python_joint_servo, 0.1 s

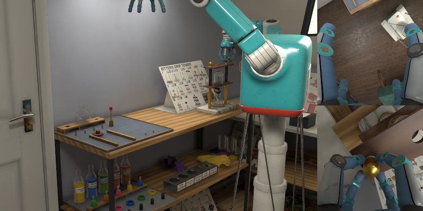R joints 61 99 -62 65 -77 92 167, 374 -690 1158, -1 1 -100, 100 -8 -1, 28, tips 0 -20 123, 20 0 123, 0 21 123, -21 0 123. L joints 138 32 -145 26 -18 115 -80, 504 240 1467, 0 0 -100, 1 -100 0, 126, tips 0 73 123, 73 0 123, 0 -73 123, -73 0 123. Torso joints 560. Base. Camera -187 1833 1493, 36 -90 -24, -93 -37 0
right.servo_j([1.056, 1.722, -1.084, 1.136, -1.336, 1.612, 2.918])
right.gripper.move(0.028)
right.move_thumb(0.000, -0.020, 0.123)
right.move_index(0.020, 0.000, 0.123)
right.move_middle(0.000, 0.021, 0.123)
right.move_ring(-0.021, 0.000, 0.123)
left.servo_j([2.416, 0.563, -2.534, 0.462, -0.315, 2.011, -1.402])
left.gripper.move(0.126)
left.move_thumb(0.000, 0.073, 0.123)
left.move_index(0.073, 0.000, 0.123)
left.move_middle(0.000, -0.073, 0.123)
left.move_ring(-0.073, 0.000, 0.123)
torso.move(0.560)
base.move(0.000, 0.000, 0.000)

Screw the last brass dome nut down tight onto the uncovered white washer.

right.servo_j([1.057, 1.721, -1.083, 1.136, -1.336, 1.612, 2.915])
right.gripper.move(0.031)
right.move_thumb(0.000, -0.021, 0.123)
right.move_index(0.022, 0.000, 0.123)
right.move_middle(0.000, 0.022, 0.123)
right.move_ring(-0.022, 0.000, 0.123)
